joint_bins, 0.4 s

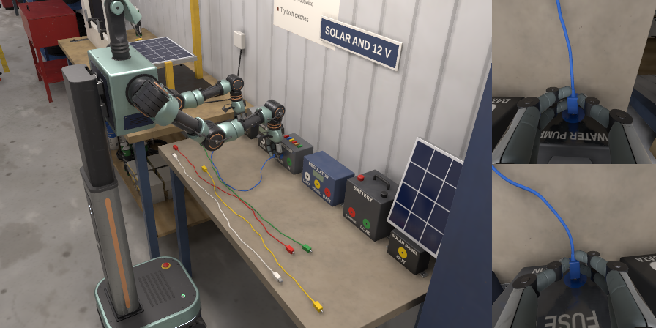R joints 41 -9 59 -4 -96 -83, 632 -146 917, 8 6 -100, 3 100 6, 7, tips 0 -14 144, 12 8 146, -12 14 146. L joints 40 -5 61 -1 -96 -91, 632 176 919, 8 -6 -99, 7 100 -6, 7, tips 0 12 145, 12 -11 146, -12 -14 147. Torso joints 795. Base. Camera -349 -1645 1964, 41 75 -52, 87 -49 -1

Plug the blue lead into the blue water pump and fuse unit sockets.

140 129 106 130 137 129 0 128 128 128 128 128 128 128 128 128 140 129 107 130 137 128 0 128 128 128 128 128 128 128 128 128 128 128 128 128
